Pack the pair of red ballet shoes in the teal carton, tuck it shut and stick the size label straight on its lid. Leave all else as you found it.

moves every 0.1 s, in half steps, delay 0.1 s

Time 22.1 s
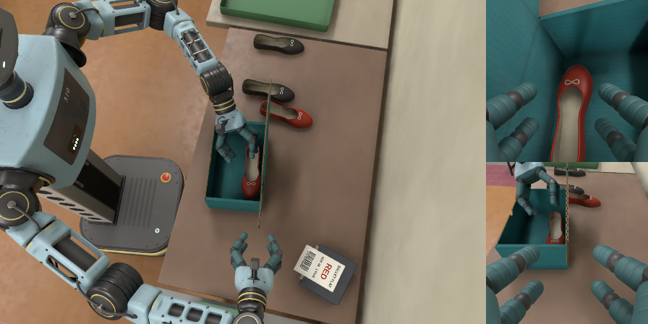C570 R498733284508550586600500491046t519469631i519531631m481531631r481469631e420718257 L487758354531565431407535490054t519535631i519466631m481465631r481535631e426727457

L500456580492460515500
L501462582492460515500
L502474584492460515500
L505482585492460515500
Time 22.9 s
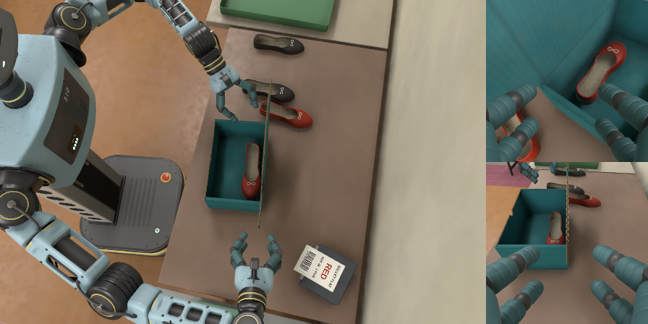C570 R498733284508550586600500491046t519469631i519531631m481531631r481469631e420718257 L489750385551566445419515443054t519535631i519466631m481465631r481535631e411718474

L541536569494458514500
L548542561494460514500
L551540548495462512500
L548538538494466510500
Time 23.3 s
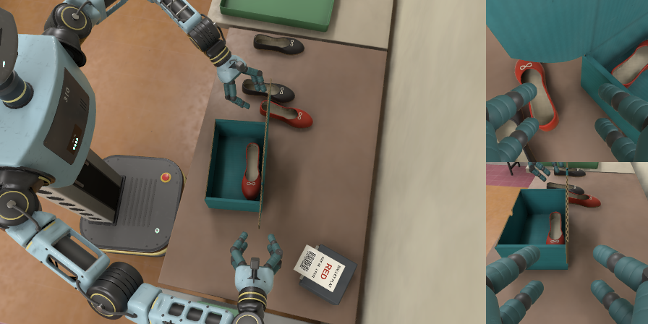C570 R498733284508550586600500491046t519469631i519531631m481531631r481469631e421717258 L497757397557569456436505424054t519535631i519466631m481465631r481535631e410718474

L538528526496474506500
L526520516498484505500
L513508507499492503500
L504502503
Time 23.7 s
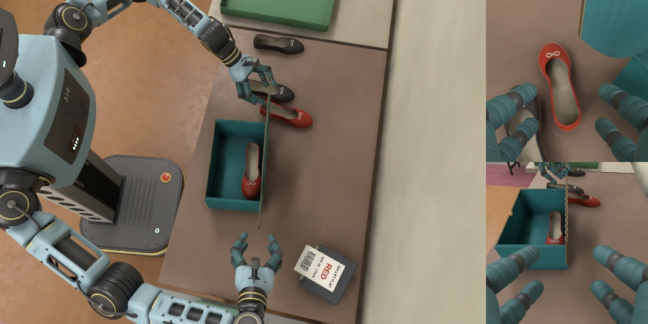C570 R498733284508550586600500491046t519469631i519531631m481531631r481469631e421717258 L504762402560571463447500415054t519535631i519466631m481465631r481535631e412721472

hold
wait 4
L499500498
hold
hold
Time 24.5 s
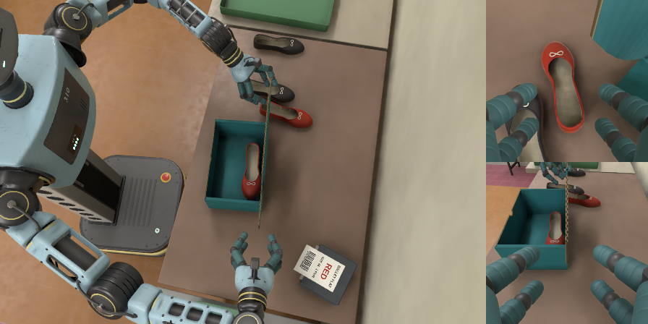C570 R498733284508550586600500491046t519469631i519531631m481531631r481469631e421717258 L504762402560571463448499415054t519535631i519466631m481465631r481535631e412721472

hold
L505502497500496500500
L514508493497492499500
L529518486495488498500
L541526479493484495500
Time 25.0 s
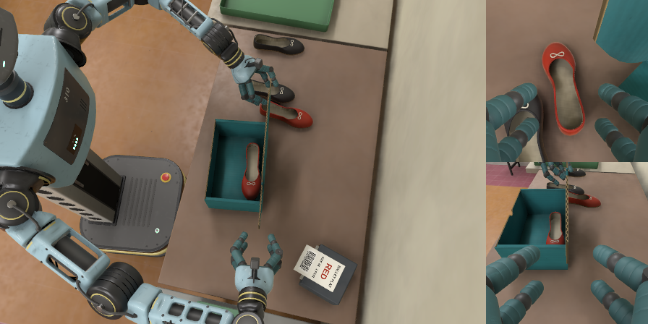C570 R498733284508550586600500491046t519469631i519531631m481531631r481469631e421717258 L506763401562570464451499413054t519535631i519466631m481465631r481535631e414723470

L554536473490478494500
L561542470490476494500
L557546471491478496500
L548546476493482495500
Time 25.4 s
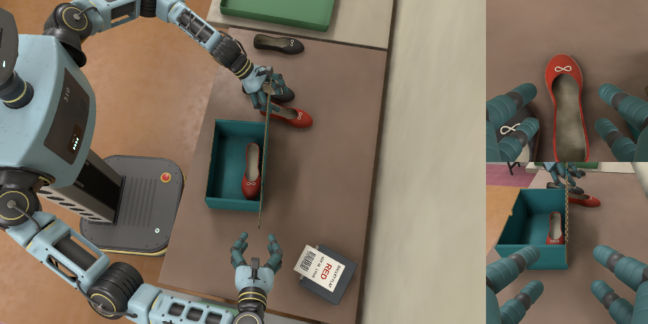C570 R498733284508550586600500491046t519469631i519531631m481531631r481469631e421718257 L517770397568566468462495408054t519535631i519466631m481465631r481535631e420731461

L534542483496486496500
L520538490
L508528494499496498500
L503520496
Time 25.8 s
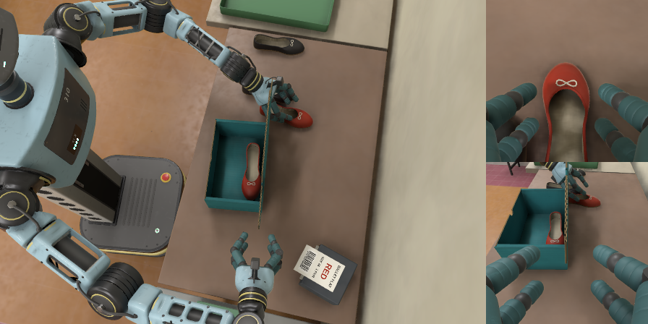C570 R498733284508550586600500491046t519469631i519531631m481531631r481469631e420718257 L523777394571564472469493405054t519535631i519466631m481465631r481535631e422736455

hold
hold
hold
hold
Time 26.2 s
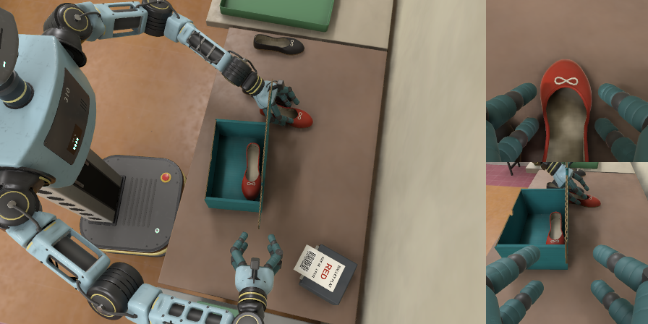C570 R498733284508550586600500491046t519469631i519531631m481531631r481469631e421718257 L523779393571564472469493405054t519535631i519466631m481465631r481535631e422736454

Lt500488500i500512500m500512500r500488500
hold
Lt500488500i500512500m500512500r500488500
Lt500499499i500503499m500504499r500496499
L498500501t500497498i500507497m500512496r500488496
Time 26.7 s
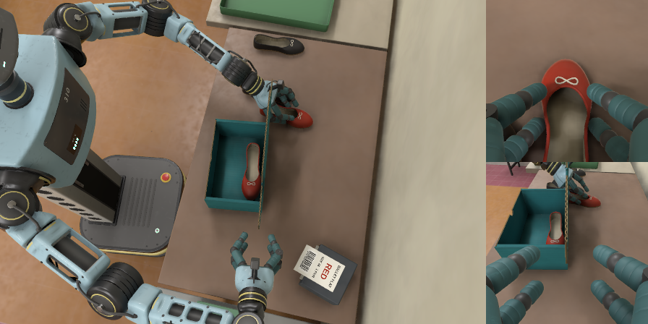C570 R498733284508550586600500491046t519469631i519531631m481531631r481469631e421718257 L523779393571564472469493405030t519523631i519477631m481472632r481529632e422736454

Lt500493497i500514495m500519494r500480494
Lt500491497i500515495m500521493r500479493
Lt500494498i500510497
hold
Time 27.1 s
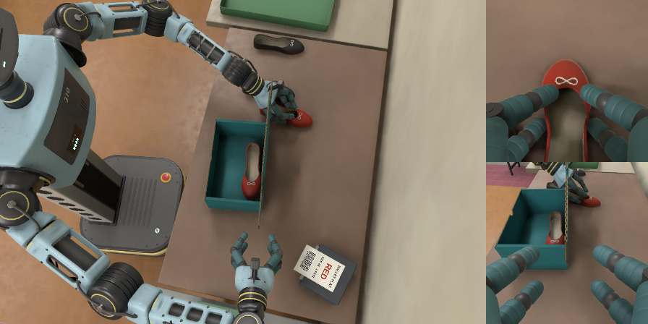C570 R498733284508550586600500491046t519469631i519531631m481531631r481469631e421718257 L523780393571564472469493405011t519516628i519489626m481473631r481527631e422736454

L498498501i500501500
hold
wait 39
L496494502
L495488503
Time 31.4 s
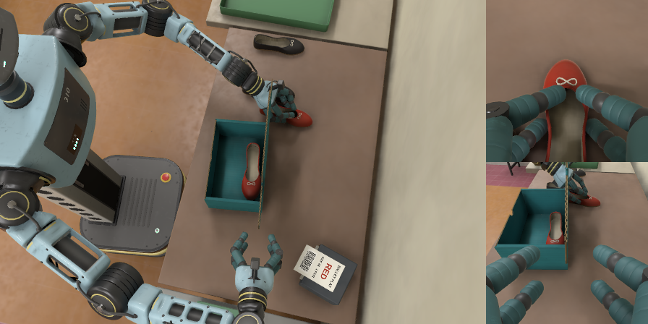C570 R498733284508550586600500491046t519469631i519531631m481531631r481469631e420718257 L523779394571564472469493405008t519515628i519491626m481475630r481525630e422736454

L491478504e501486511
L484466508500504500500
L470458517500510500500
L454452530503516501500
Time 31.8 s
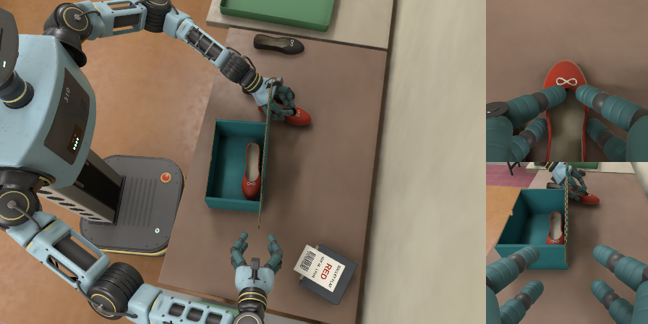C570 R498733284508550586600500491046t519469631i519531631m481531631r481469631e420717257 L521775395571564470467493406008t519515628i519491626m481475630r481525630e421733458

L438452542504524503500
L424452549506534504500
L414450547506540504500
L412446535506544504500
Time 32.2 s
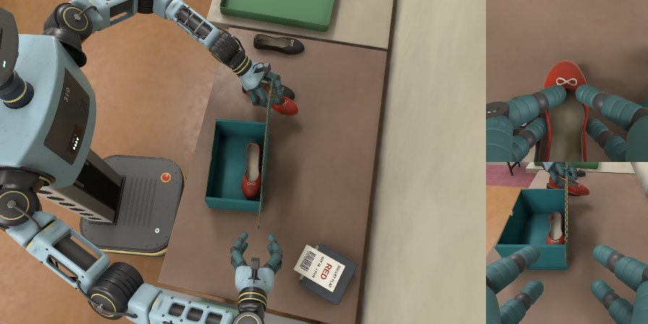C570 R498733284508550586600500491046t519469631i519531631m481531631r481469631e421717257 L508766403564566460451496413008t519515627i519491626m481475630r481525630e412723471

L415440518504546504500
L421436499504546504500
L428434480504546503500
L436436461504546503500
